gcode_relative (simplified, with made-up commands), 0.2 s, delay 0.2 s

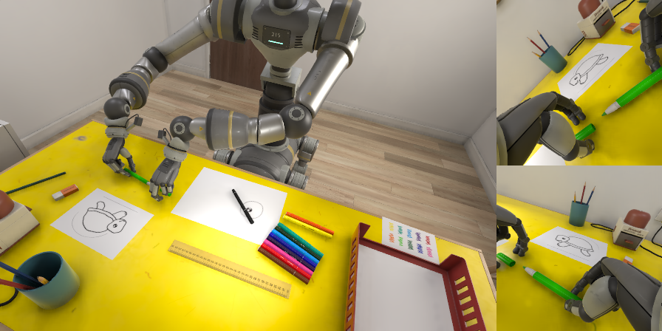R 653 -306 750, 0 44 -90, 100 -6 -2, 4, tips 16 24 104, 16 43 105, 5 38 53, -9 36 47, -18 35 43. L 670 -161 752, 1 -1 -100, -100 9 -1, 31, tips 13 -17 104, 20 -61 105, 6 -61 105, -8 -34 55, -18 -33 49. Camera 1059 207 1330, -71 -21 -67, -36 93 9

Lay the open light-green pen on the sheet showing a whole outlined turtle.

T1 G91 G1 X6.6 Y1.9 Z11.5 A0.0 B0.0 C0.0 S0.0
T2 G91 G1 X-0.2 Y2.1 Z16.2 A0.2 B0.3 C-0.1 S18.6
T2 M100 (thumb) 1.6 -10.2 -2.1
T2 M100 (index) -0.8 4.9 -1.0
T2 M100 (middle) 0.0 3.9 -1.0
T2 M100 (ring) 0.0 0.0 -2.1
T2 M100 (little) -0.2 -0.1 -2.5
